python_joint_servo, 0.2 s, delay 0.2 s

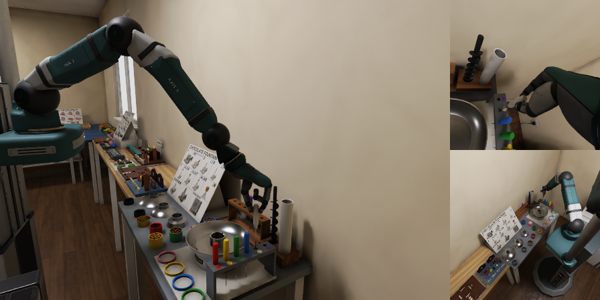R joints 30 56 86 0 0, 640 -318 234, 0 0 -100, 87 -50 0, 4, tips 15 32 124, 16 57 125, 7 45 63. Torso joints 842. Base. Camera 325 -962 564, 31 92 -22, 95 -32 0
arm.servo_j([0.524, 0.985, 1.509, 0.000, 0.002])
arm.gripper.move(0.004)
arm.move_thumb(0.015, 0.032, 0.124)
arm.move_index(0.016, 0.057, 0.125)
arm.move_middle(0.007, 0.045, 0.063)
torso.move(0.842)
base.move(0.000, 0.000, 0.000)

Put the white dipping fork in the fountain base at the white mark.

arm.servo_j([0.524, 1.003, 1.501, -0.010, 0.002])
arm.gripper.move(0.000)
arm.move_thumb(0.016, 0.041, 0.121)
arm.move_index(0.018, 0.048, 0.122)
arm.move_middle(0.007, 0.045, 0.062)
